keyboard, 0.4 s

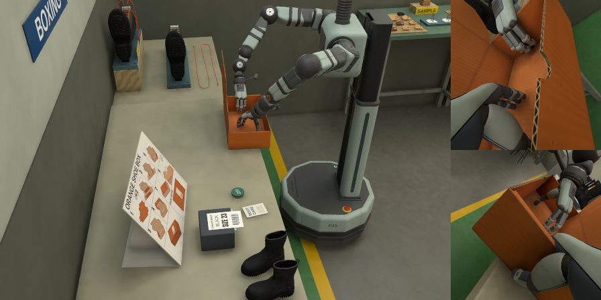R 68 1092 1871, -2 100 -1, 4 -1 -100, 8, tips 14 33 103, 18 50 104, 4 57 104, -11 54 101. L 96 1097 1690, -2 100 0, 71 2 -71, 81, tips 13 8 102, 17 -89 104, 3 -93 104, -10 -90 102. Base. Camera 1890, -1 58 81, 100 1 0

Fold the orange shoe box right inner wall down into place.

R> z2 thumb 0 -10 3 index 0 4 1 middle 0 1 0 ring 0 1 0 L> x9 middle -1 3 0
